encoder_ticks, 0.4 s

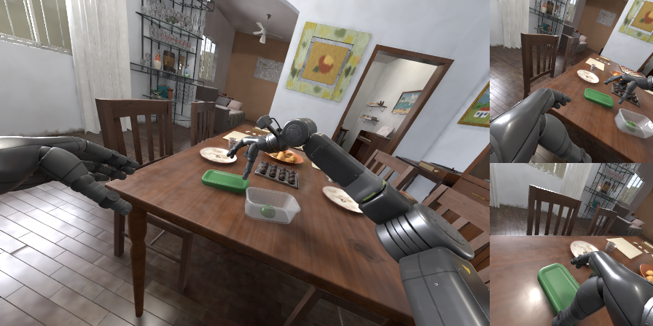R joints 135 55 -87 77 92 -61 28, 735 -316 103, 15 29 -94, 99 0 16, 96, tips 15 -12 123, 24 106 124, 6 106 126, -10 41 66, -22 39 60. L joints 148 40 -100 110 83 -33 103, 599 -27 144, -3 -82 -57, -100 4 0, 96, tips 16 12 123, 21 -105 124, 4 -106 125, -13 -107 122, -28 -105 102. Torso joints 29. Camera 322 -49 325, 75 -53 -39, -47 -85 24
3588,2676,1060,2927,3091,1352,2371,96,15,-12,123,24,106,124,6,106,126,-10,41,66,-22,39,60,3726,2504,906,3300,2998,1667,3215,96,16,12,123,21,-105,124,4,-106,125,-13,-107,122,-28,-105,102,29

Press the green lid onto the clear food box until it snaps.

3566,2614,1012,2944,2885,1371,2800,96,15,-12,124,24,106,124,6,105,126,-10,41,66,-21,40,61,3727,2505,907,3301,2997,1667,3215,96,16,12,123,21,-105,125,4,-107,125,-13,-107,122,-28,-105,102,29
